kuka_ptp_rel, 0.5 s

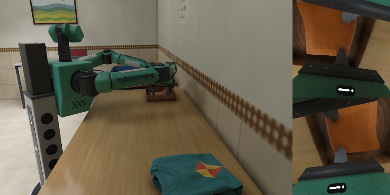R joints 95 29 -97 68 102 -88 -103, 719 -198 38, -8 7 -99, 62 78 1, 0. L joints 102 -3 -106 68 105 -74 30, 638 -137 38, 7 -7 -99, -62 -78 1, 0. Torso joints 474. Base. Camera -428 -1305 497, 62 73 -29, 76 -65 -2

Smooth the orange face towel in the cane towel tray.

R: PTP_REL {A1 0.07, A2 0.94, A3 0.09, A4 1.26, A5 -0.12, A6 -0.02, A7 0.33}
L: PTP_REL {A1 0.08, A2 -0.55, A3 0.23, A4 0.19, A5 -0.10, A6 -0.10, A7 0.79}
